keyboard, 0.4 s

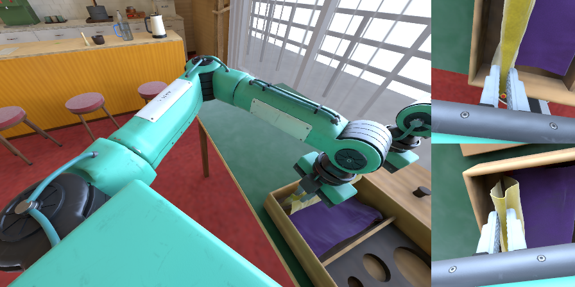R 432 400 280, -2 100 7, 40 7 -91, 10. L 234 402 194, -3 100 7, 40 7 -91, 10. Base. Camera 535, 0 72 70, 100 0 0

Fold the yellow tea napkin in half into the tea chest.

R> d11 f25 s25 i4 j2 x5 L> d11 f25 s24 i4 j2 x5
